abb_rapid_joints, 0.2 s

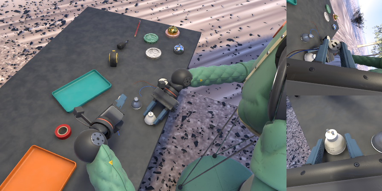R joints 0 25 -46 124 -137 50 -28, 445 116 23, 21 83 -51, 97 -25 0, 49. L joints -14 40 4 131 -77 61 -3, 508 229 216, 24 -94 -25, -51 -34 79, 27. Torso joints 766. Camera 195 592 816, 33 -55 -77, -85 -52 0
T_ROB_R: MoveAbsJ [0.1,25.2,-46.0,124.4,-137.3,50.3,-28.2], vmax, fine, tool0;
T_ROB_R: g_MoveTo 48.5;
T_ROB_L: MoveAbsJ [-14.0,40.3,4.0,130.9,-76.9,61.2,-3.2], vmax, fine, tool0;
T_ROB_L: g_MoveTo 27.3;
Set_torso [766.3];

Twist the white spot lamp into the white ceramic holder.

T_ROB_R: MoveAbsJ [1.2,25.2,-45.5,126.5,-136.9,51.2,-28.0], vmax, fine, tool0;
T_ROB_R: g_MoveTo 38.7;
T_ROB_L: MoveAbsJ [-11.9,40.4,2.6,130.1,-73.6,61.2,3.7], vmax, fine, tool0;
T_ROB_L: g_MoveTo 0.1;
